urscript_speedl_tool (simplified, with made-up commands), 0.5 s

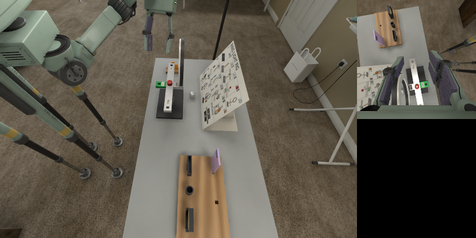R -60 303 474, -11 86 -49, -97 0 23, 54. Base. Camera 1475, 1 84 54, 100 -2 0

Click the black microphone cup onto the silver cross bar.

speedl(in_tool([0.024, -0.035, 0.079, 0.00, -0.09, -0.04]), a=5)
rq_move(141)
set_base([-0.001, 0.000, -0.001])
